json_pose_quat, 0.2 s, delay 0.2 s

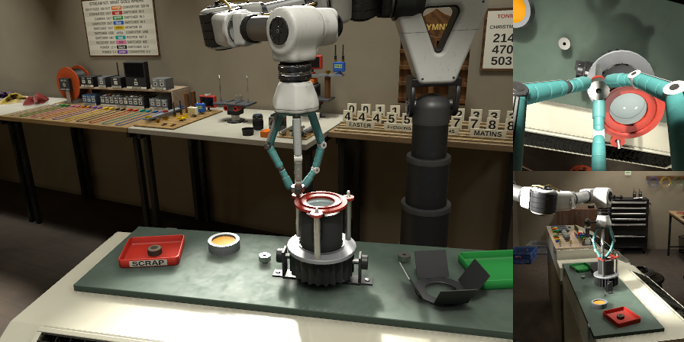R 514 -368 1038, 0 0 -100, 44 90 0, 19, tips 0 -15 199, 15 6 199, -13 8 199. Base. Camera 1385 -335 1364, -94 -12 -32, -11 99 -5
{"arm": {"position": [0.514, -0.368, 1.038], "rotation": [0.000, -0.224, -0.975, 0.001], "gripper": 0.019, "thumb": [0.000, -0.015, 0.199], "index": [0.015, 0.006, 0.199], "middle": [-0.013, 0.008, 0.199]}, "base": [0.000, 0.000, 0.000]}

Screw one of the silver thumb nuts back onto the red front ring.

{"arm": {"position": [0.515, -0.367, 1.039], "rotation": [0.002, -0.687, -0.727, 0.001], "gripper": 0.004, "thumb": [0.000, -0.004, 0.195], "index": [-0.002, 0.000, 0.193], "middle": [0.001, -0.001, 0.193]}}
